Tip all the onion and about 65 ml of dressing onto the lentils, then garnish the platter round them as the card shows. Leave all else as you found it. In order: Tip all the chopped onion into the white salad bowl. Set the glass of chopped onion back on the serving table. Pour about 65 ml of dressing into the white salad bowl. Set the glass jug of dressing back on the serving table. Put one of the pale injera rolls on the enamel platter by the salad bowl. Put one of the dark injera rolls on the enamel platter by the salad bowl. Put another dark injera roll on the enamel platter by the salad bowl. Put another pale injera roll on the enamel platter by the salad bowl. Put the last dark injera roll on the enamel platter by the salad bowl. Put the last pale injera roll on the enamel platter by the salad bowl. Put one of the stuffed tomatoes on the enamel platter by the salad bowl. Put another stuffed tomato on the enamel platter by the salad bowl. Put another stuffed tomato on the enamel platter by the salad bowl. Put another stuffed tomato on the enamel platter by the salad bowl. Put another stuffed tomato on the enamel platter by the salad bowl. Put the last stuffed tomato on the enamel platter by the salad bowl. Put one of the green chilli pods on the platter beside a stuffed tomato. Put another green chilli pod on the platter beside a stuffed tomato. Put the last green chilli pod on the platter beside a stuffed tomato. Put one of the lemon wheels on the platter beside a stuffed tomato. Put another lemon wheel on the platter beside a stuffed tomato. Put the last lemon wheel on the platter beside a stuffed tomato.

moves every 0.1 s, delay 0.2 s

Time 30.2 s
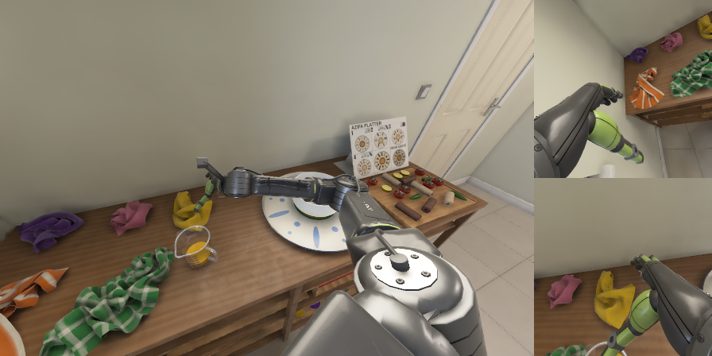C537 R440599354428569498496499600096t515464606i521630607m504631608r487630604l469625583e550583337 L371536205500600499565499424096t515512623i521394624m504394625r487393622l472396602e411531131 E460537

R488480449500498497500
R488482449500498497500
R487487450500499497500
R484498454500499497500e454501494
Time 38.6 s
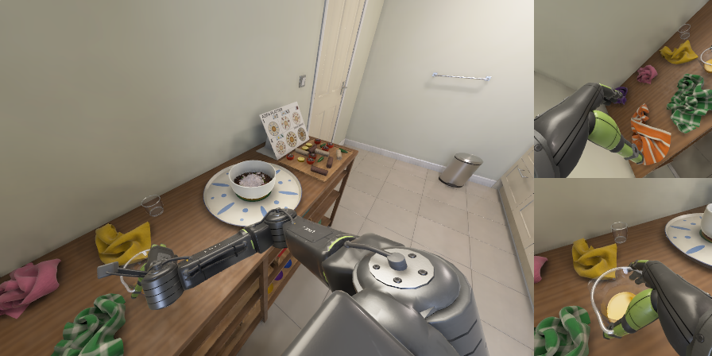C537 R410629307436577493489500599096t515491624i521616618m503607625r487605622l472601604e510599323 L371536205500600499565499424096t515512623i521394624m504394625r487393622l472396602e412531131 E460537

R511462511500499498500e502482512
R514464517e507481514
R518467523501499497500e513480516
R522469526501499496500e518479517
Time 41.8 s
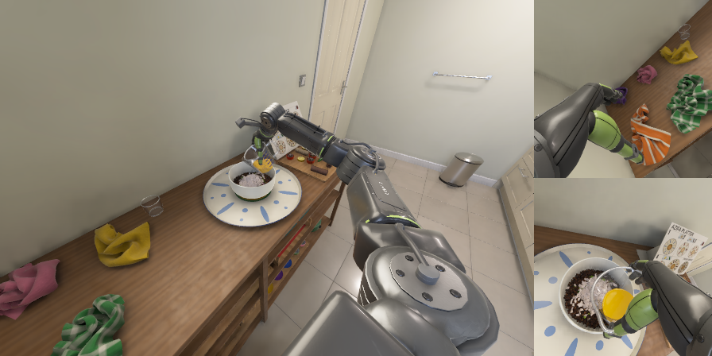C537 R490594413495600498474500597096t515492624i521616618m504607625r487604622l472601604e556562340 L371535205500600499565499424096t515512623i521394624m504394625r487393622l472396602e411531130 E460537

R516504521504500486500
R512503516505500486500
R506503509505500487500
R500501502504500488500
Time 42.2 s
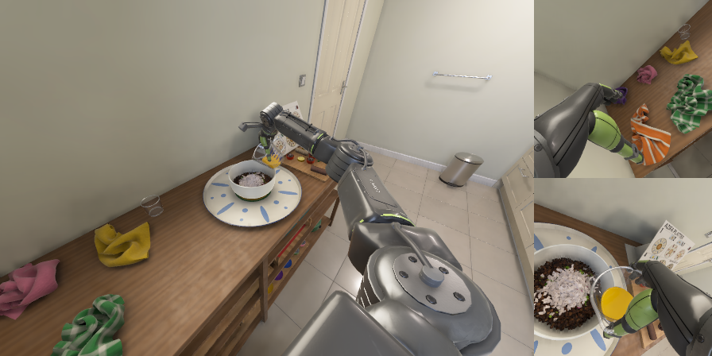C537 R498597423515599504474500597096t515492624i521617618m505607625r487604622l472601604e549561341 L371535205500600499565499424096t515512623i521394624m504394625r487393622l472396602e411531130 E460537

R498501498503501490500
R498500498503500492500
hold
hold
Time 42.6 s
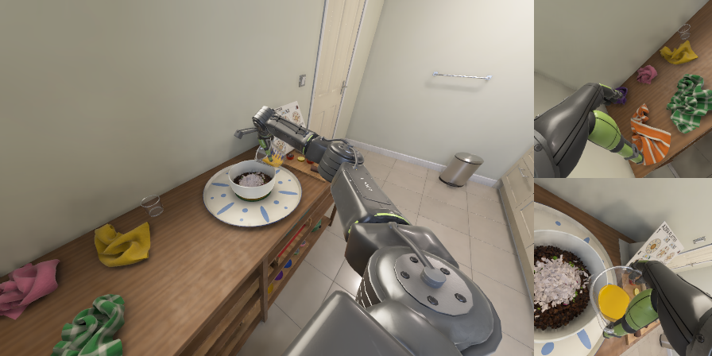C537 R498599424529595508475500597096t516492624i521617618m505607625r487603622l472601604e545561342 L371536204500600499565499424096t515512623i521394624m504394625r487393622l472396602e411531130 E460537

Rt499539502i499474508m499476500
hold
hold
R500497498500500499500
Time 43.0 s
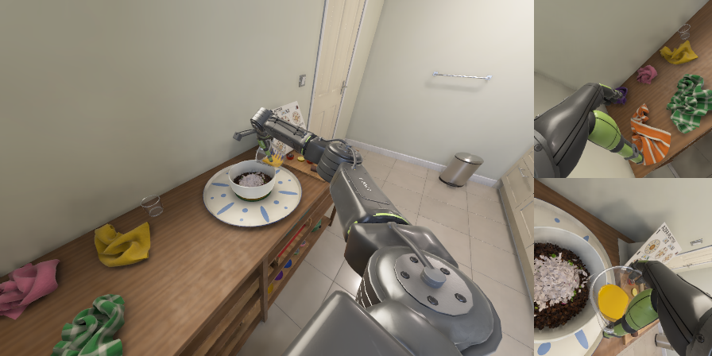C537 R498599424530595509474499597096t516492624i520617618m505607625r487603622l472601604e544561342 L371535204500600499565499424096t515512623i521394624m504394625r487393622l472396602e411531130 E460537

hold
hold
Rt498538502i500474508m500475500
hold
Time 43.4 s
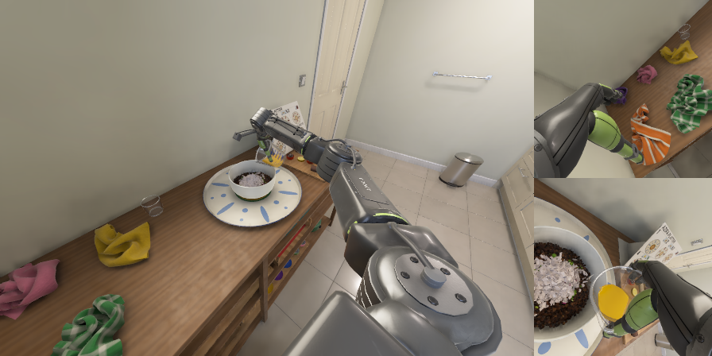C537 R498599424530595508474500597096t516492624i520617618m504607625r487603622l472601604e544561342 L371535204500600499565499424096t515512623i521394624m504394625r487393622l472396602e411531130 E460537

hold
hold
hold
hold
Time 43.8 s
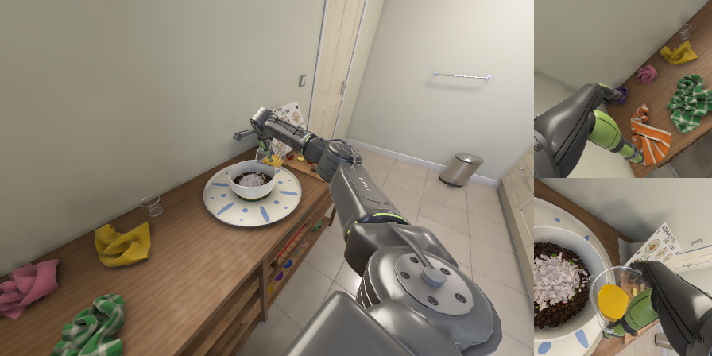C537 R498599424530595508474500597096t516492624i521616618m505607625r487603622l472601604e544561342 L371535204500600499565499424096t515512623i521394624m504394625r487393622l472396602e411531130 E460537

hold
hold
R499498498502501498500t497538502r501497501
R498498498505501497500
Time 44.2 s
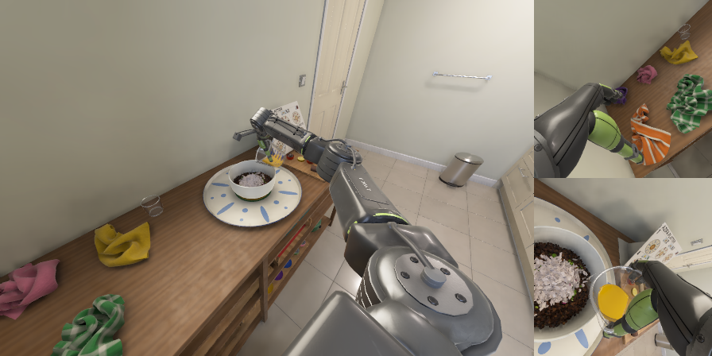C537 R498599424530595508474500597096t516492624i521616618m505607625r487603622l472601604e544561342 L371535204500600499565499424096t515512623i521394624m504394625r487393622l472396602e411531130 E460537

R497499498506501496500
R498499498506502496500
R498499497507502496500
R498499497507502495500
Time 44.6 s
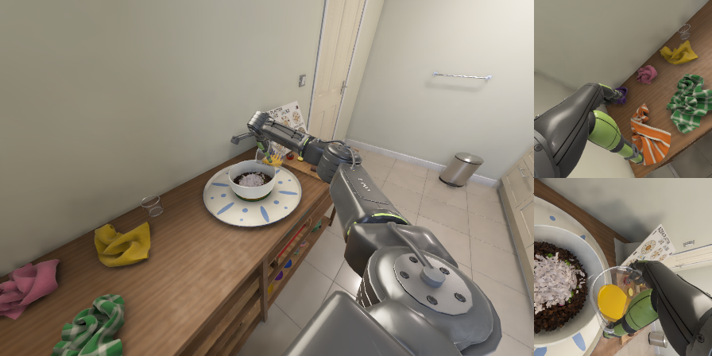C537 R497600424535593514476494597096t515492624i521616618m505606625r487603623l472601604e544562342 L371535204500600499565499424096t515512623i521394624m504394625r487393622l472396602e411531130 E460537

R498499498507502495500
R497499498507501496500
R498499498507501495500
R498499497506502495500
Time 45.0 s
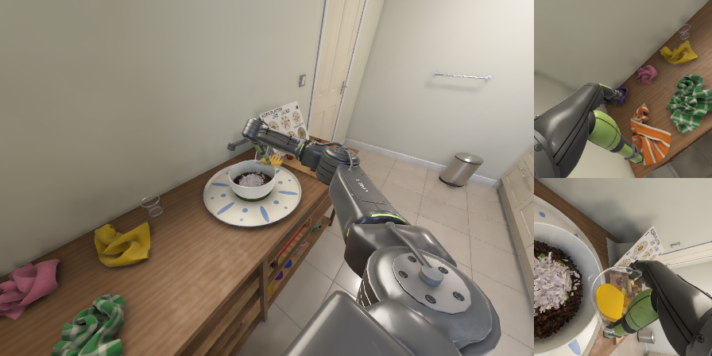C537 R496600424541589523478485596096t516492624i521616618m505606625r487603623l472601604e544563342 L371535204500600499565499424096t515512623i521394624m504394625r487393622l472396602e411531130 E460537

R497499497506502496500
R498498498505501497500e497498500
R499498498503500498500
hold
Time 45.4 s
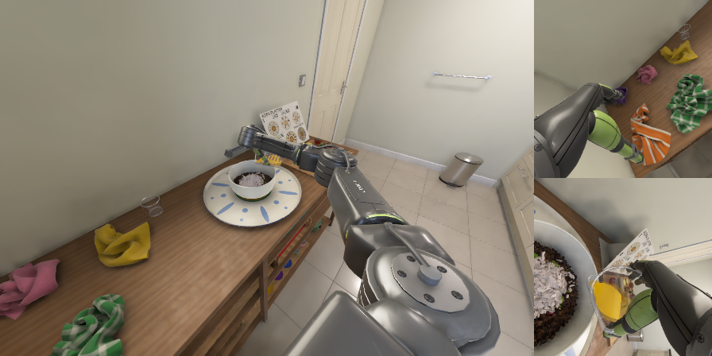C537 R496601423546584529479478595096t516492624i521616618m505606625r487603623l472601604e542564342 L371536204500600499565499424096t515512623i521394624m504394625r487393622l472396602e411531130 E460537

Rt496537502i500475508m499475500r501498500
hold
hold
hold
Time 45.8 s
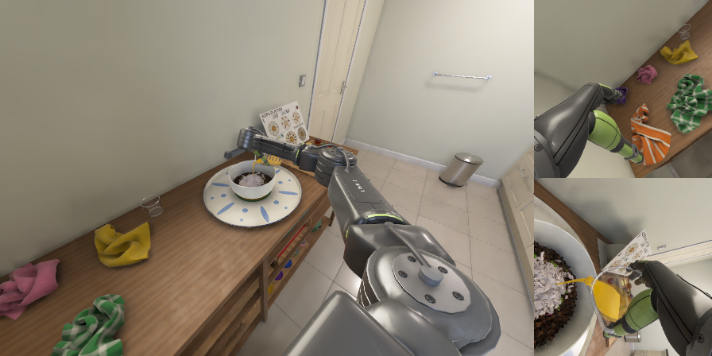C537 R496601423546584530479478595096t515492624i521616618m505606625r488603623l472601604e542564342 L371536204500600499565499424096t515512623i521394624m504394625r487393622l472396602e411531130 E460537

R500497499
hold
hold
hold
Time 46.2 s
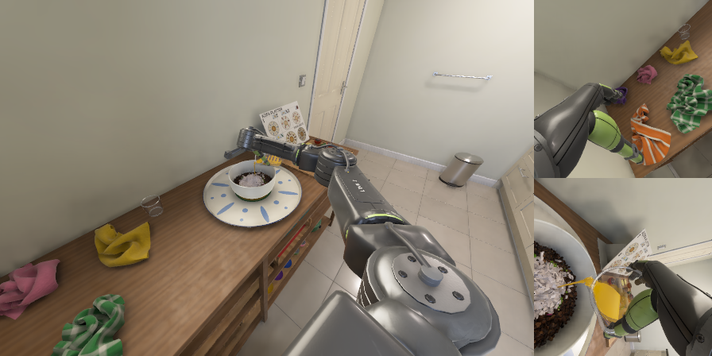C537 R496601423546584530479478595096t515492624i521616618m504606625r488603623l472601604e542564342 L371536204500600499565499424096t515512623i521394624m504394625r487393622l472396602e411531130 E460537

Rt498537503r501497501
R500497498
hold
hold
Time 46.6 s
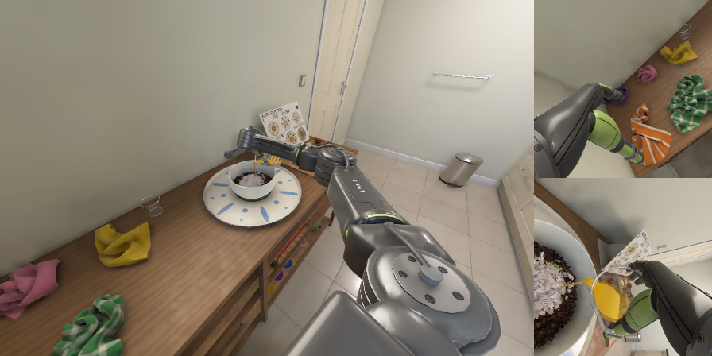C537 R495601423546584530479478595096t515490623i521616618m504606625r488602623l472601604e542564342 L371536204500600499565499424096t515512623i521394624m504394625r487393622l472396602e411531130 E460537

Rt499539503i500477507m499476500r501499500
hold
hold
hold
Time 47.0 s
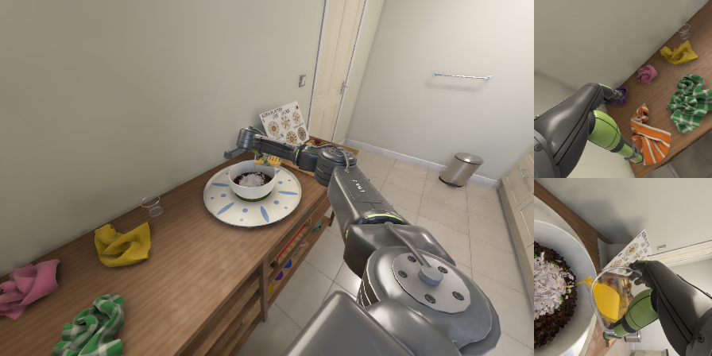C537 R495601423546584530479478595096t515491624i521615618m504606625r488603623l472601604e542564342 L371536204500600499565499424096t515512623i521394624m504394625r487393622l472396602e411531130 E460537

hold
hold
R500498498501501497500
R499499499501501494500t499538503r500498501
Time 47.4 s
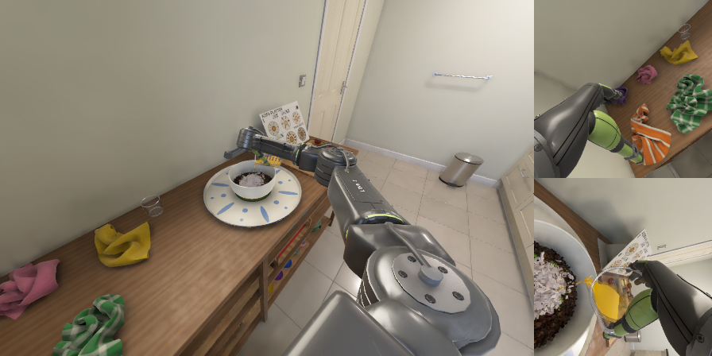C537 R495601423546584530479478595096t515491624i521615618m504606625r488603623l472601604e542564342 L371536204500600499565499424096t515512623i521394624m504394625r487393622l472396602e411531130 E460537

R497500499500500493500
R497500499500500493500
R498500499500500493500
R499499499500500494500
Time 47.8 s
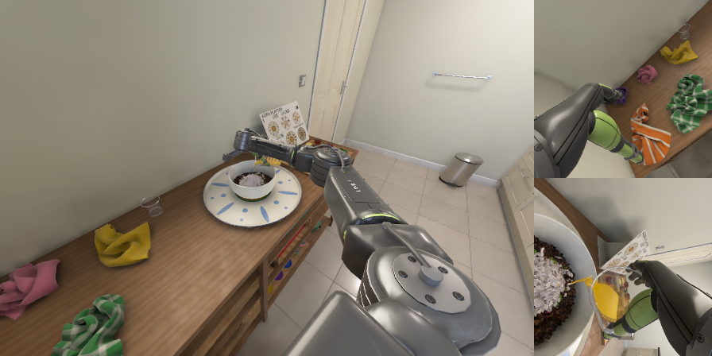C537 R495602423554579529478479595096t516491624i521615618m504606626r488602623l472601604e538564342 L371536204500600499565499424096t515512623i521394624m504394625r487393622l472396602e411531130 E460537

R500498499501500496500
hold
hold
hold
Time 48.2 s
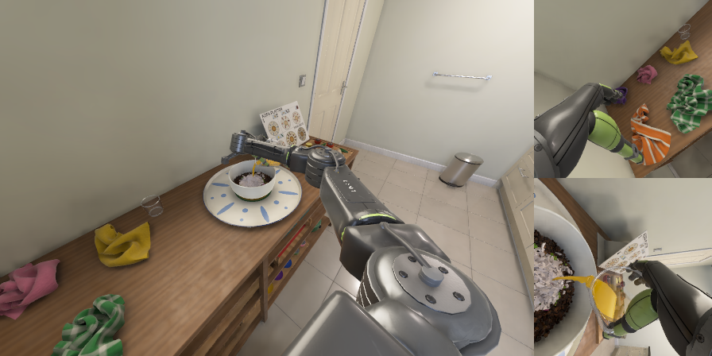C537 R495602423558576530477480595096t516491624i521615618m504605626r488602623l472601604e536564342 L371536204500600499565499424096t515512623i521394624m504394625r487393622l472396602e411531130 E460537

hold
hold
hold
hold
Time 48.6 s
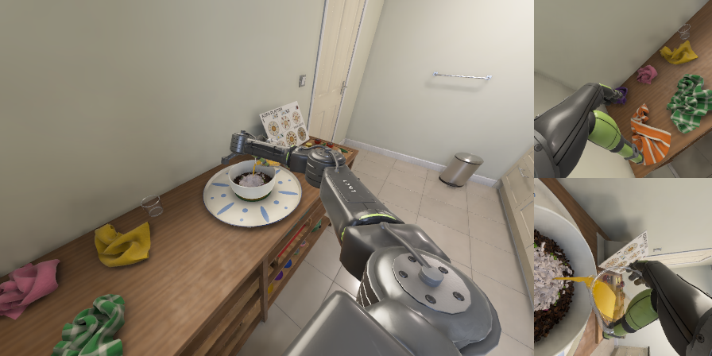C537 R495602423558576530477480595096t516491624i521615618m504605626r488602623l472601604e536564342 L371536204500600499565499424096t515512623i521394624m504394625r487393622l472396602e411531130 E460537

hold
hold
hold
hold
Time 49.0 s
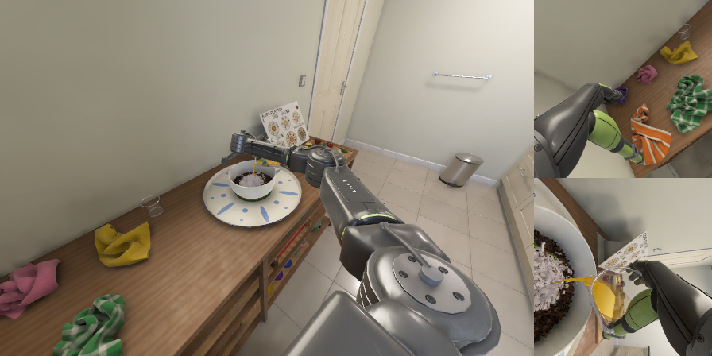C537 R495602423558576530477480595096t516491624i521615618m504605626r488602623l472601604e536564342 L371536204500600499565499424096t515512623i521394624m504394625r487393622l472396602e411531130 E460537

hold
hold
hold
hold
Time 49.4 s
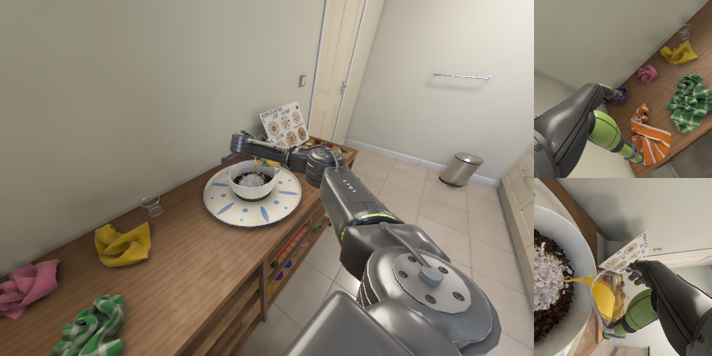C537 R495602423558576530477480595096t516491624i521615618m504605626r488602623l472601604e536564342 L371536204500600499565499424096t515512623i521394624m504394625r487393622l472396602e411531130 E460537

hold
hold
R500498499500500500500
R502497499499500503500
